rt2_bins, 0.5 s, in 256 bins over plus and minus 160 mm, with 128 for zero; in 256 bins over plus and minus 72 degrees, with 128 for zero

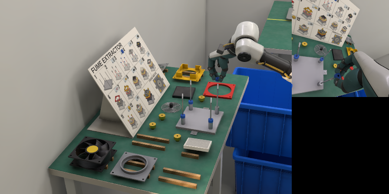R 418 -358 169, 2 -2 -100, 70 -71 2, 10, tips 16 32 124, 24 57 125, 6 57 125, -10 43 56, -22 42 51. Base. Camera 483 1024 893, 13 -85 -50, -99 -12 -6

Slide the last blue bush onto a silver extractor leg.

0 129 130 126 128 128 129 255 128 128 128 128 128 128 128 128 128 128 128 128 128 128 128 128 128 128
